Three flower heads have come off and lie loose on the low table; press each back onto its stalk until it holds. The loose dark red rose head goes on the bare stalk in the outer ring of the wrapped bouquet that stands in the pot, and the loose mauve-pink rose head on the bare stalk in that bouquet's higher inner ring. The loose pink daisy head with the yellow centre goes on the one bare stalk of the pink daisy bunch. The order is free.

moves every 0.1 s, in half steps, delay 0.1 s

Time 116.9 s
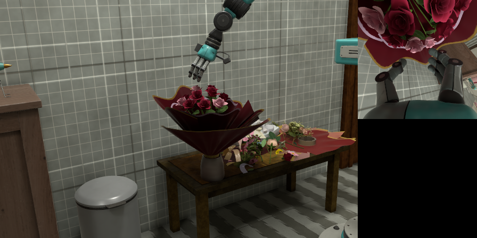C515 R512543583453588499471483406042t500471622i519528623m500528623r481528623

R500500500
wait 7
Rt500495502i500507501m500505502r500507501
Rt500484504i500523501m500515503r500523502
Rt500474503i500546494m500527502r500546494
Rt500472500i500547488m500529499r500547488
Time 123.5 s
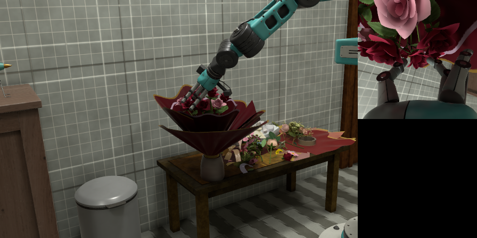C515 R511556562458568560444533424037t500473622i519582612m500525624r481582612

Rt500510497i500499500m500480493r500499500
Rt500513496i500497503m500478492r500497503
Rt500515496i500495504m500480494r500495504
Rt500512497i500495504m500485496r500495504
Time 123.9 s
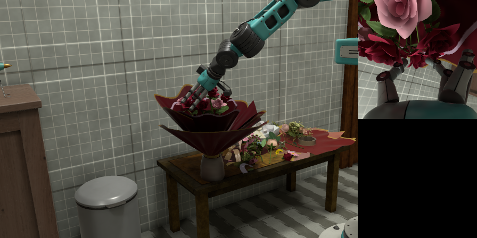C515 R511557562458568560444533424034t500473622i519581612m500522622r481581612

Rt500508499i500494504m500490498r500494504
Rt500509498m500488497
Rt500506499i500495503m500492498r500496503
Rt500505499i500495503m500493498r500495503
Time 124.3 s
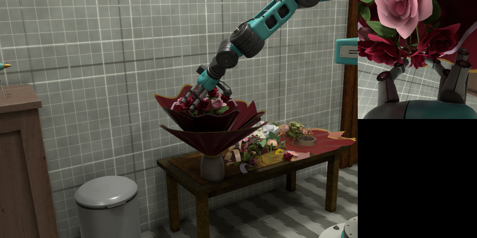C515 R511557562458568560444533424031t500475621i519575617m500521623r481575617

Rr500496502
Rr500499500
Rt500506499i500498501m500492498r500499500
Rr500498501
hold
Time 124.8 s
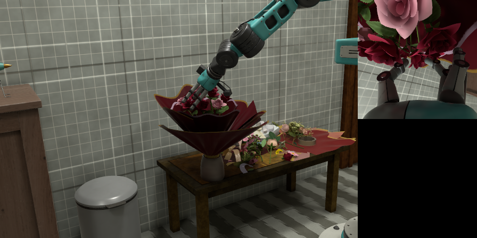C515 R511557562458568560444533424030t500475621i519570620m500521622r481570620

R500498500i500499500r500497502
R500494500
R498490499
R499486498i500499501m500491498
R501484498r500501499
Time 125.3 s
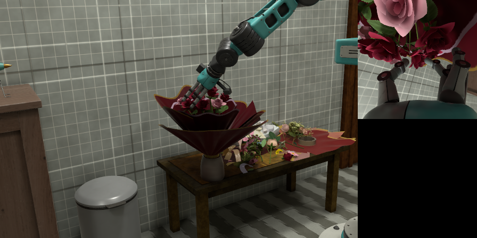C515 R511555562458568560444533424030t500476621i519569620m500520622r481568621

R501482498
R501480498
R501480498t500506499i500500499r500499500
R501484498
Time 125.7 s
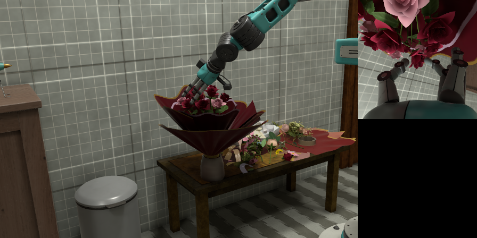C515 R511551561458568560444533424029t500476621i519568621m500520623r481569620

R499488498
R498494499i500499500
hold
hold
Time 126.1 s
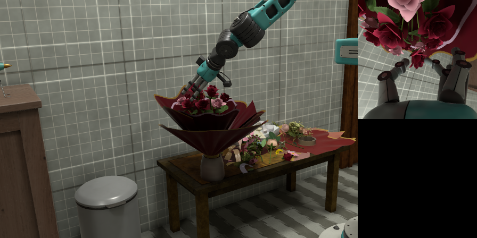C515 R511549561458568560444533424028t500477621i519567621m500520623r481567621

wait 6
R501498502492498500500
R500496506481496501500
R500494513471496500500t500506499m500490498
R501496517463494500500m500491498
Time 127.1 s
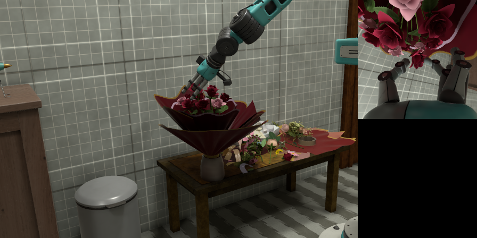C515 R511548561457571555445528421027t500477621i519567621m500519623r481567621

R502496521456492500500t500507498m500489497r500499501
R502498521452492501500t500508498i500499501m500487496
R502500521454494499500t500510497m500485495
R502500521458494500500t500511497m500484494r500498501
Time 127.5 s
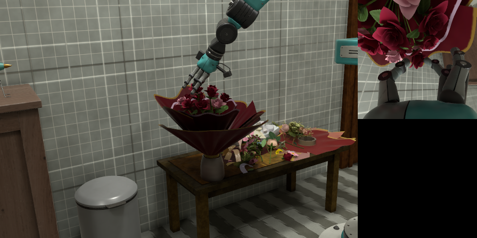C515 R511548565455585528449501414026t500477621i519567621m500519623r481567621

R501502517466494501500t500512496m500482493
R500502515475494499500t500513496m500481492r500499500
R500502508485496500500t500510497i500499500m500485494
Rt500505499m500491497r500499500
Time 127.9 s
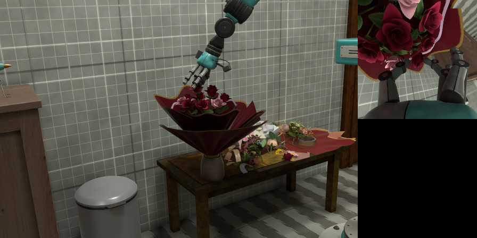C515 R512549568455589504453480414024t500478621i519566622m500518623r481565622

Rt500504499i500501500m500494498r500501500
Ri500502499r500502499
Rt500504499i500503499r500503499
Rm500493498
Rt500505499m500491498
hold
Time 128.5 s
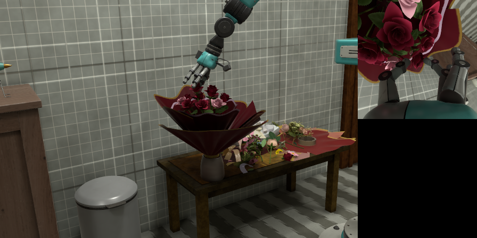C515 R512549569454589502453478414025t500478621i519568621m500518623r481568621

hold
R502504501499508504500
R504508501500516506500
R504508499500516506500m500493498r500501499
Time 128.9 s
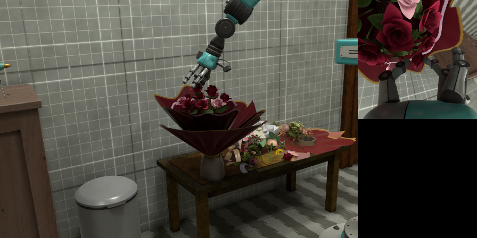C515 R512549569453588503450477417025t500478621i519568621m500518623r481568621

R504510499500512506500t500505499i500502499m500494498r500502499
R503508503t500504499r500503498
R502508501i500503498r500503498
Ri500503498m500494498r500503498
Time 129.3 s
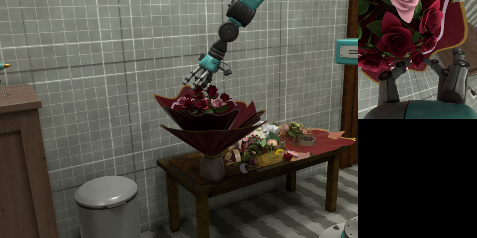C515 R513551569450587507445475420025t500478621i519570620m500518623r481570620

Ri500503498
hold
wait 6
R501502502
hold
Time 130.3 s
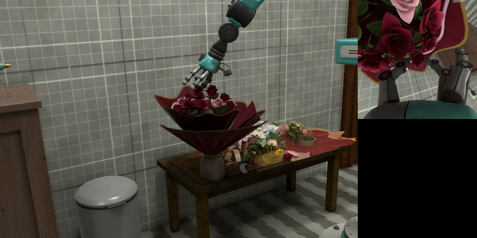C515 R513551569450587507445475420025t500478621i519573618m500518623r481572618

R501504502
hold
R500504500
R500504500i500499501m500493497
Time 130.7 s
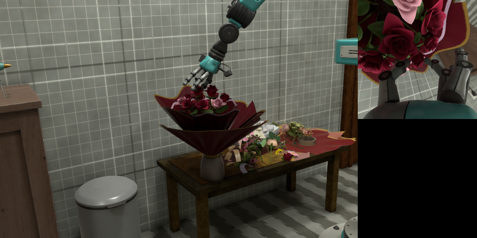C515 R513552570450587507445475420025t500478621i519573618m500518623r481572618

hold
R501502502
Rt500505499i500499501m500491498r500499501
R500502500i500498501r500498501
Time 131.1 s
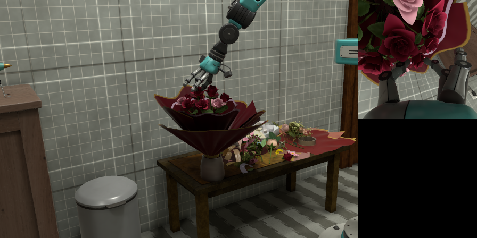C515 R513553570450587507445475420025t500478621i519572619m500518622r481572618

Rt500506499i500497501r500497502
Ri500498501m500491497r500497502
Ri500498501
Rt500505499m500492498
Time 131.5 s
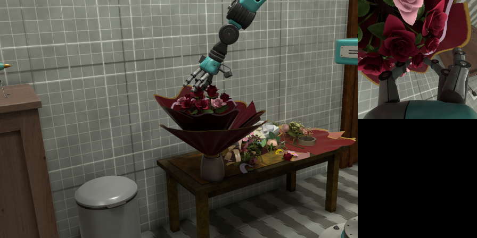C515 R513553570450587507445475420025t500478622i519570620m500518623r481570620

Rt500504499i500501500m500493498r500501499
Ri500502499m500494498r500502499
Ri500503498r500503498
Ri500503498m500494498r500503498
Rt500503499i500503498r500503498
Rr500503498
R500502500
hold
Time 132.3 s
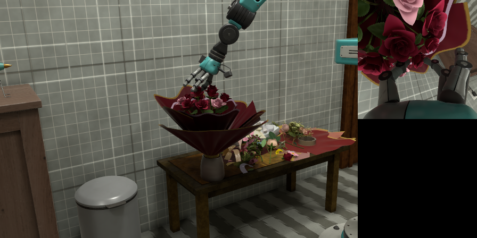C515 R513553570450587507445475420026t500478622i519573618m500518623r481573618

R500502500t500505499m500493498
Rr500499501
R502502501i500499501r500498501
hold
R500502500
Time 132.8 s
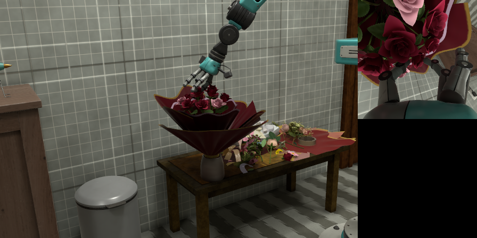C515 R513554570450587507445475420025t500478622i519573618m500518623r481574618

hold
hold
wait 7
R500502500
hold
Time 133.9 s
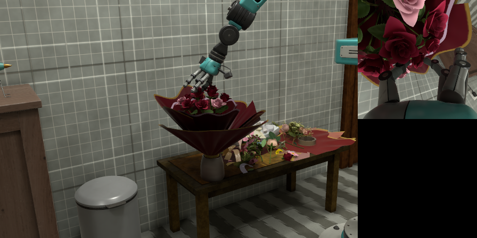C515 R513554570450587507445475420025t500478622i519573619m500518623r481572618

hold
R501502502
hold
R500502500
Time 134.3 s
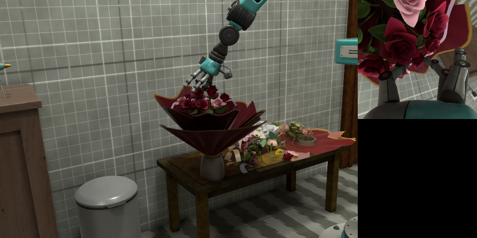C515 R513554570450586507445475420025t500478622i519573619m500518623r481572618

hold
hold
hold
hold
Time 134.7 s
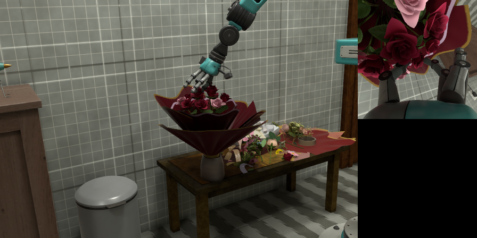C515 R513554570450587507445475420025t500478622i519573619m500518623r481572618

hold
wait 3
R499502502
hold
R499502502
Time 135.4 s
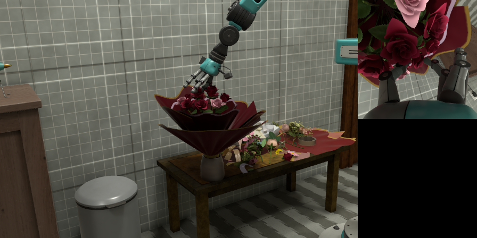C515 R513554570450586507445475420025t500478622i519573619m500518623r481572618

Rr500501500
hold
Rt500506498m500491497r500499501
R500502500t500507498i500498501m500490497r500497502
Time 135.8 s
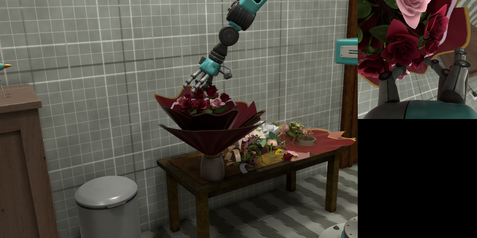C515 R513554570450586507445475420025t500478622i519573619m500518623r481573618

Rt500508498i500497501m500488496r500496502
R500502500t500509498i500497502m500486496r500496502
Rt500510497i500496502m500484494r500496502
Rt500509498i500496502m500485495r500496502
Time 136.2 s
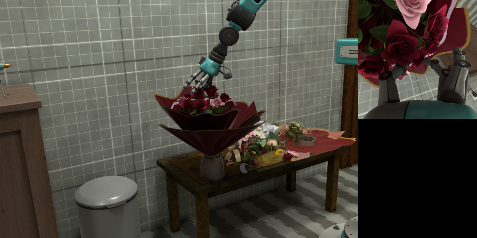C515 R513554570450586507445475420024t500479621i519570620m500518623r481570620

Rt500508498i500498501m500486495
Rt500506498i500498501m500489496
Rt500502499i500499500m500493498r500499500
Rt500501500i500503498m500495499r500504498
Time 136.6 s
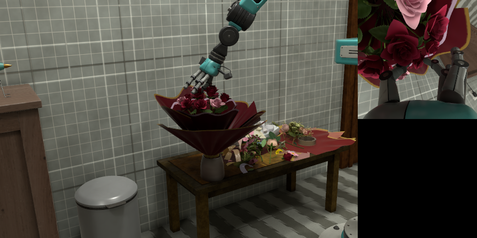C515 R513555570450587507445475420023t500479621i519567621m500518623r481566622

Ri500504498m500496499
Rt500501500i500502499m500498500r500502499
Rt500501500i500498501m500501500r500498501
Rt500501500
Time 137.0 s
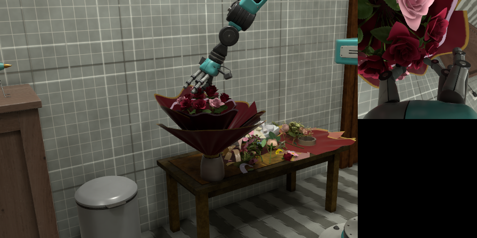C515 R513555570450587507445475420026t500478622i519570620m500518623r481569620

Rt500500499i500498501
Rt500499500m500500499
Rt500497500m500502500
Rt500494500i500505497m500506500r500505497
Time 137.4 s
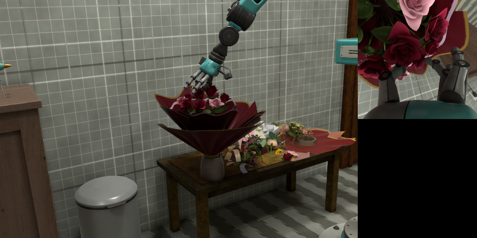C515 R513555570450587507445475420028t500477622i519567621m500520623r481567621

Ri500510494m500506500r500511493
Rt500497500i500511493m500506500r500514492
Ri500511493m500502500r500513491
Ri500508494r500510493
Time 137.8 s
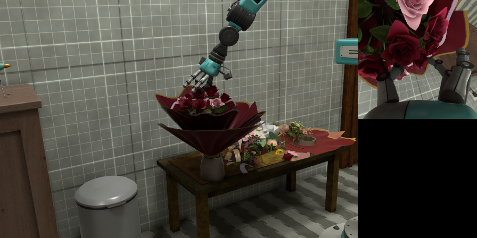C515 R513555570450587507445475420038t500473622i519576616m500526623r481578615

Ri500506496m500499500
R500498500i500505496
Rr500503497
Ri500503498
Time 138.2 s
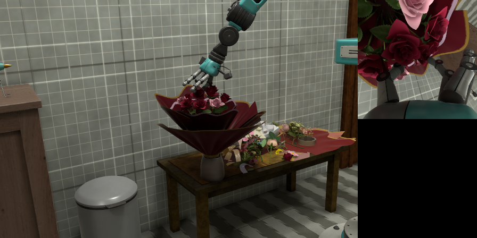C515 R513554570450587507445475420038t500473622i519583611m500526623r481584610

Rr500502498
Rr500503497
hold
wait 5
R500496500
